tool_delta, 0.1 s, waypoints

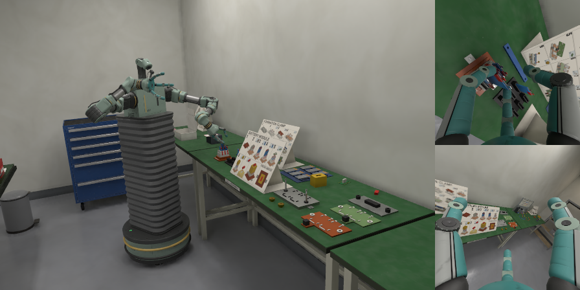R -315 117 1997, 95 7 -30, -30 -3 -95, 142, tips 0 -82 147, 71 41 147, -71 41 147. L 6 556 2385, 60 76 26, 70 -65 29, 53, tips 0 40 146, 28 -16 152, -26 -16 152. Base. Camera 1504, -1 24 97, 100 6 0

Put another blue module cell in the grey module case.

R501500500500500500500 L501472529497501499485t500501501i496500499m505501499 B500500500
